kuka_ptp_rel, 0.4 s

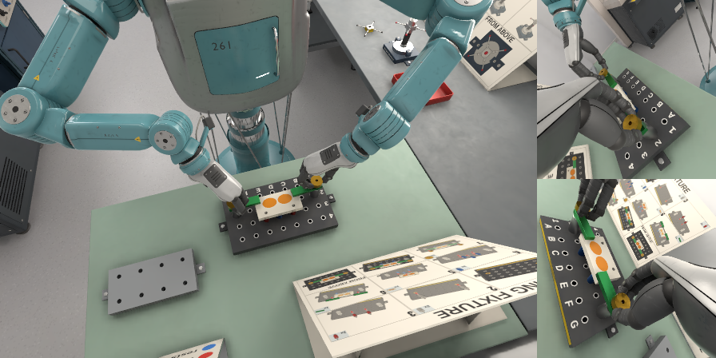R joints 67 46 -79 121 43 -62 43, 453 -110 92, 0 0 -100, 82 57 0, 21, tips 15 29 124, 24 66 125, 7 64 125. L joints 90 40 -103 96 113 -47 -53, 454 102 92, 0 0 -100, 9 100 0, 21, tips 16 -28 124, 23 -64 125, 7 -63 125. Torso joints 306. Base. Camera 777 -79 719, -50 9 -86, 26 97 -4

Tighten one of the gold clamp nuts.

R: PTP_REL {A1 -5.28, A2 -13.43, A3 3.35, A4 0.16, A5 -16.19, A6 -35.04, A7 37.94}
R: GRIP(5.7)
R: SET_middle({middle_x -0.1, middle_y -1.0, middle_z -0.4})
L: PTP_REL {A1 -1.98, A2 -13.94, A3 4.20, A4 -20.59, A5 7.37, A6 -29.85, A7 -40.32}
L: GRIP(6.3)
